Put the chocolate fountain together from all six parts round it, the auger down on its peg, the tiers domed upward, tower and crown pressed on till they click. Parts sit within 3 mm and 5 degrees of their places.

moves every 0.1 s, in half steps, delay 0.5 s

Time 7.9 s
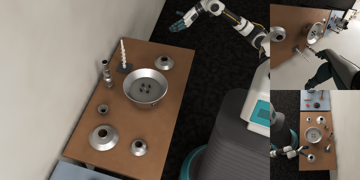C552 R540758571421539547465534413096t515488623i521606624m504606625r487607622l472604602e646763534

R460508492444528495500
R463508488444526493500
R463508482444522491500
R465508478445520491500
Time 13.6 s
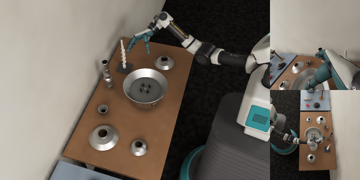C552 R488775528483556419402501521096t515488623i521606624m504606625r487607622l472604602e579770512

R502534496e496552506
R502532496e496552508
R504526496e496552508
R504512496e494546510
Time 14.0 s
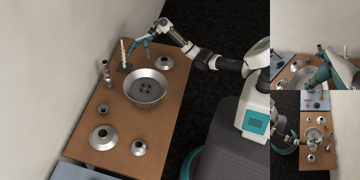C552 R488784528483556419402501521096t515488623i521606624m504606625r487607622l472604602e579782513

R502498496502500502500e494522508
hold
R502490496
hold
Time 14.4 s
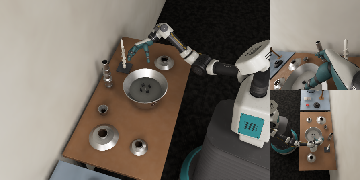C552 R488792528483555419402501521096t515488623i521606624m504606625r487607622l472604602e578795514

hold
R493492486500508500500t500504501i500496501m500495500r500495500l500497502
R485480471500520500500t500512501i500488501m500488500r500488500l500491505
R470466449500528500500t500511501i500487501m500488500r500488500
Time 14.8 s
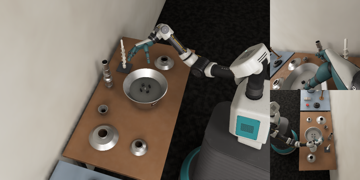C552 R488792528483556419402500521096t515488623i521606624m504606625r487607622l472604602e578798515

R455452436500532500500t500513500i500488500m500488500r500488500l501491504
R443452443500534500500t500511500i500489500m500488500r500488500l501490503
R440460457500536500500t500505500i500498500m500499500r500494500l501494502
R443476483500536500500t501522499i500488500m500493500r500494500l500493501
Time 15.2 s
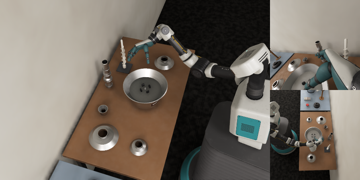C552 R486790525477556420404500528094t515492624i521600625m504601625r488601622l472601604e578801513

R450492506500534500500t500506500i500498500m500498500r500497500
R455510532500534500500t501524497i500487499m500491499
R458522550500536500500t499493500i500502500m500497500
R465534566500536500500i500502500
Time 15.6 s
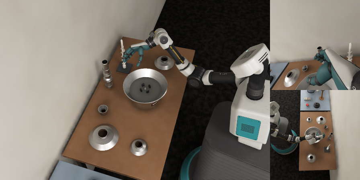C552 R474781514458556429414500551065t515506624i521586626m504588625r488587622l473589609e568803498

R469542574502534500500
R477540563502530500500
R482534547500524500500
R487520525500518500500
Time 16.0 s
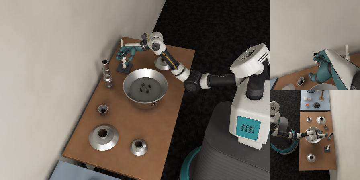C552 R463783521441556442430501571041t516524623i521578625m504582625r488584622l473585609e564800491

R492510508502512500500
hold
R500500498
hold
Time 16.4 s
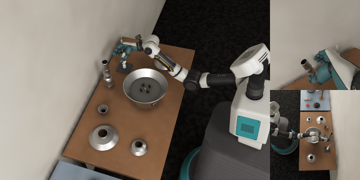C552 R457791535430556456447501585057t514511624i521583626m504583625r488584622l473585609e564799492

hold
hold
hold
R483500487
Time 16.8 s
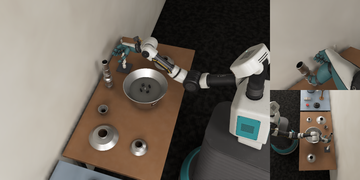C552 R455793537428556460452500587057t514511624i521583626m504583625r488584622l473585609e563799491

R465506478
R457508472
R457508472
R457506474
R461506476500502502500
R469506479
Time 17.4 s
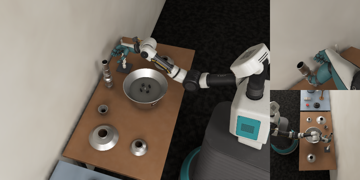C552 R451794535428556460451500587057t514511624i521583626m504583625r488584622l473585609e561796490

R479504483
hold
hold
hold
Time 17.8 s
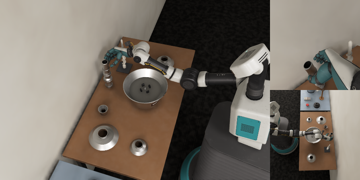C552 R442796530427556460452500588057t514511624i521583626m504583625r488584622l473585609e557788487

hold
hold
R504498496t501505500i500495500m500495500r500495500l500495500
R506496496
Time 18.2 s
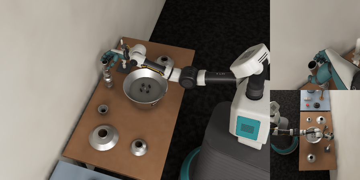C552 R439797528427555460452500588057t514511624i521583626m504583625r488584622l473585609e556785487

R506496496t500505500m500495500r500495500l500495500
Rt500504500i500495500m500495500r500495500l500495500
Rt500504500i500495500m500495500r500495500l500494500
Rt500504500i500495500m500495500r500495500l500495500
Rt500504500i500494500m500495500r500495500l500495500
Rt500504500i500494500m500495500r500495500l500495500
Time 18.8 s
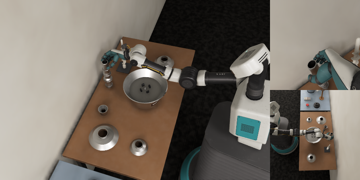C552 R439797528427556460452500588049t515514624i521579626m504579625r488580622l473581609e556786486

Rt500504500i500494500m500495500r500495500l500495500
Rt500499500i500499500m500495500r500495500l500495500
Rt500506499i500496499m500499499r500494500l500495500
Rt501518496i500491497m500497498
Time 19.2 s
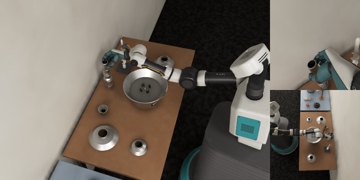C552 R439798528427556460452500588039t515519624i521573626m504573625r488574622l473575609e556786486

Rt502529492i499486496m500495497
Rt503529492i499485496m500493498
Rt503527492i499483495m500491497r500498500l500499500
Ri500482495m500490497
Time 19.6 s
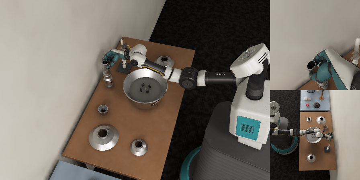C552 R439797528427555460452500588035t515519625i521569626m504569626r488568622l472569609e556786486

hold
Rr500496498
R504492498
R506470500
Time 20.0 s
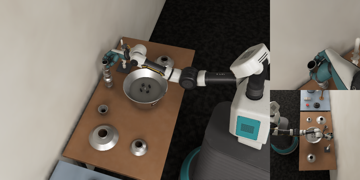C552 R439797528427556460452500588031t515524624i521570626m504570625r488564622l472565609e556786486

R512444501
R528416505502504500500
R546404508502510498500r501498500
R558398507500512498500
R564404503500510498500
R568408499500508498500
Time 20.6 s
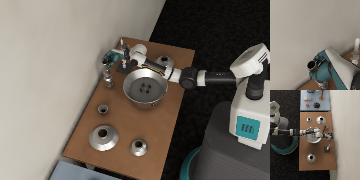C552 R440794528427556460452500588031t515523624i522569626m503569625r487563621l472565609e556786487

R574414493502506498500
R579422484
R585430474
R590444462500492498500
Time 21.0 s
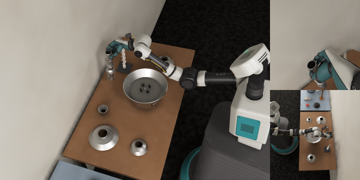C552 R450775531425557466458500591031t515523624i522569626m503569625r488562621l472565609e556787486

R592462450500486498500
R585486438502478498500
R579508430502472496500
R571530427502468496500
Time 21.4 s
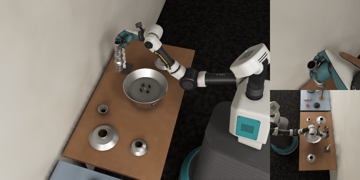C552 R466758529424557469462500593031t515523624i522569626m503569625r488562621l472565609e557789486

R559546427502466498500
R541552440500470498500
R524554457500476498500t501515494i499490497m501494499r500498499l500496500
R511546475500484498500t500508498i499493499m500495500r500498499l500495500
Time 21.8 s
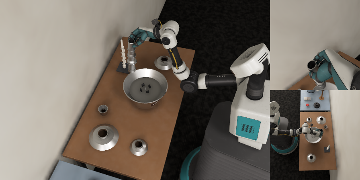C552 R485753518429559461452500588031t515523624i522569626m503569625r488562621l472565609e559795483

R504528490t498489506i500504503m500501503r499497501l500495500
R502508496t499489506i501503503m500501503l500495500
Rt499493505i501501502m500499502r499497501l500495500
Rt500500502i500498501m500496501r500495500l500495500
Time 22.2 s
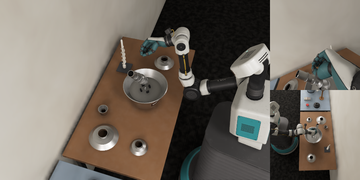C552 R496762504439560448435500576000t517545618i521555622m504560622r488561621l472565609e564806479

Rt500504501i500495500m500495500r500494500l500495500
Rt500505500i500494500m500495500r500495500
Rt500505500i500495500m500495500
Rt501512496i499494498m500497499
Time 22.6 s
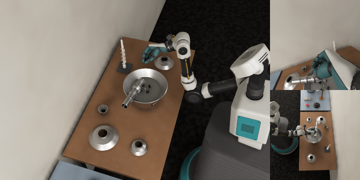C552 R497768502442560445431500573006t515537623i521558625m504559625r487558622l472558609e566809478

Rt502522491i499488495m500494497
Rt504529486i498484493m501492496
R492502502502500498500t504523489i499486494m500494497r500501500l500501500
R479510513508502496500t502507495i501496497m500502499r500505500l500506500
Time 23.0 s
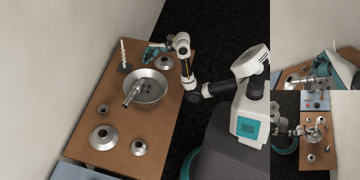C552 R497768502442560445431501572000t515540625i521553626m504553625r487552622l472553609e566809478

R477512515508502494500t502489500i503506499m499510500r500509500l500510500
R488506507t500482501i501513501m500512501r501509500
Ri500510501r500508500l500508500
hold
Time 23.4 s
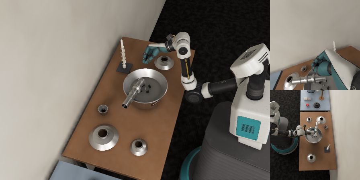C552 R497768502442560445431501572000t513546623i518554626m504551625r487551622l472553609e566809479

Rt500497500
Rt501500500i500499499r500501500 B499502501
B495508504
R500496494 B490517508
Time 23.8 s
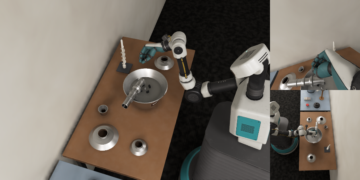C552 R493771505444564447432500573011t515535623i521562626m503560625r488560622l472562609e565808479

Rt500501501 B485527512
B481535515
B477541518
B474545520
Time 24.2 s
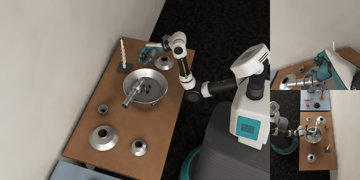C552 R493771505444564447432500573019t515530624i521564626m504563625r487564622l472565609e565808477

B472548522
B471550523
B471550523
B472548522
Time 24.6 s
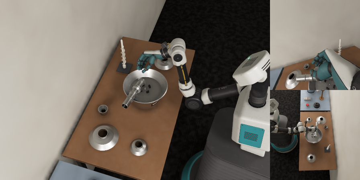C552 R491771484446564445429500570018t515530624i521563625m504563625r487564622l472566609e563807457

B474545520
B478539518
B482533515
B486525511
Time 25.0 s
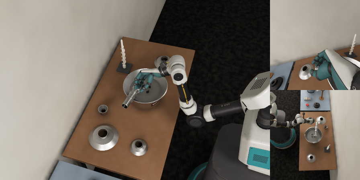C552 R488770450450564442424500565017t515531625i521563625m504563625r487564622l472566609e562808429

B491517507
B496508504
hold
hold
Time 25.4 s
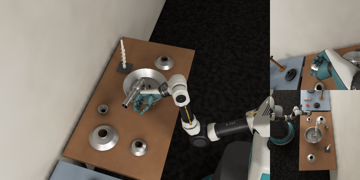C552 R488770420454564439420500561017t515531625i521563625m504563625r487564622l472566609e563808405

hold
hold
hold
hold
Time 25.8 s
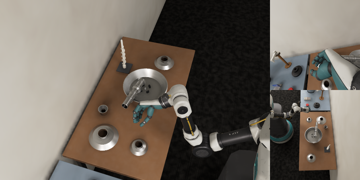C552 R488771410455564438419500559017t515531625i521563625m504563625r487564622l472566609e563808399

hold
hold
R498498504508498494500t500491500i500509500m500510500r500509500l501509500
R491502514517496487500t500480500i500520500m500518500r500519500l500517500
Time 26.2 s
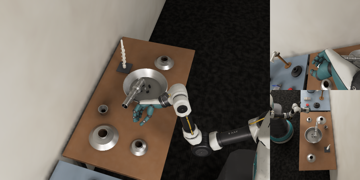C552 R488771412455564438419500559017t515531625i521563625m504563625r487564622l472566609e563808399

R480510541525494485500m500518500l500516500
R469522566529494483500r500512500l501510500
R462526580531494481500l500505500
R462526580531494481500l500503500
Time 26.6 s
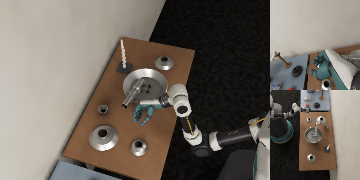C552 R488771412456566439419501559020t515529625i522565625m504565625r487565622l472567609e562807400

R465524574533494480500
R467522566533494480500
R471520555533494482500
R474518549533496482500
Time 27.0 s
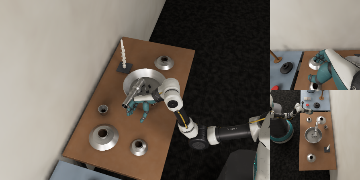C552 R482776425469582452416500554056t515511625i522583625m504582625r487583622l473584609e559800410

R478516543535496482500
R480514535535494484500
R483512529535496484500
R485512525533496484500
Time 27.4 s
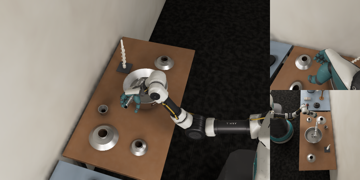C552 R475782441485595472413501550057t515511624i522583625m504583625r487584622l472585609e556790415

R487512519533496484500
R491512516535496484500
R493512512535496484500
R494514510533496484500
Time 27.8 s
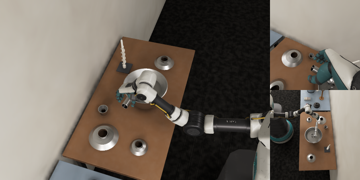C552 R471787452498600496412500547057t515511624i522583625m504583625r487584622l472585609e553782414

R496514506529496487500
R498512504524496489500
R502510500518496493500
R504506500512498495500
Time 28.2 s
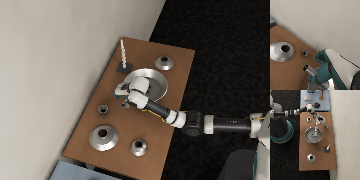C552 R469790457511597521410500544057t515511624i522583625m504583625r487584622l472585609e551778411

hold
R502496498
hold
hold
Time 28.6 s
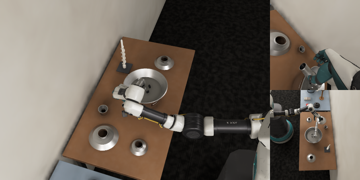C552 R468793459518590539409500542057t515511624i522583625m504583625r487584622l472585609e551779408

hold
R502514502
R502532506500502502500
R504540508
R506538508498502500500
R506538508
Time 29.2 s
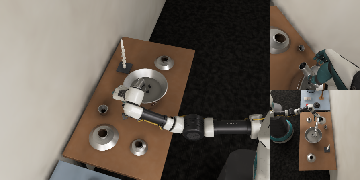C552 R468794459519589541409500542057t515511624i522583625m504583625r487584622l472585609e551779407

R506536508
R504528506
R504520504
hold
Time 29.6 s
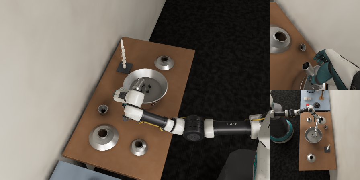C552 R469802461519590540410500543057t515511624i522583625m504583625r487584622l472585609e552784408

R504500498
R502496498
Rt500505500i499495500m500495500r500495500l500496500
hold
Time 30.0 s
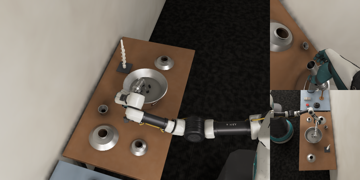C552 R469809463519590539410500543057t515511624i522583625m504583625r487584622l472585609e554788409

Rt500505500i500495500m500495500r500495500l500496500
Rt500504500i500495500m500495500r500495500l500496500
Rt500504500i500495500m500495500r500495500l500496500
Rt500504500i500495500m500495500r500495500l500496500
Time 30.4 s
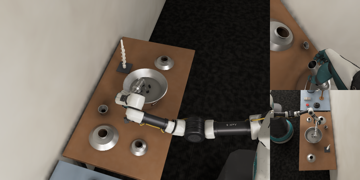C552 R469810463519590539410500543056t515511625i521582625m504582626r487583622l472585609e554788409

Rt500504500i500495500m500494500r500494500l500496500
Rt500504500i500495500m500494500r500494500l500496500
Rt500504500i500495500m500494500r500494500l500496500
Rt500500499i500495500m500500499r500494500l500496500
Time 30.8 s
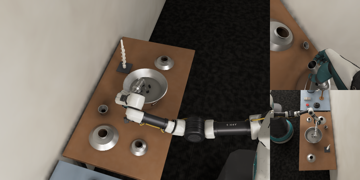C552 R469810463519590539410500543043t515517625i521575625m504575626r487576622l472579609e554788409

Ri500495500r500494500l500495500
Rt500507499i500498500m501497499l500492500
Rt501520496i500493498m501493499
Rt503531492i500489496m501490498
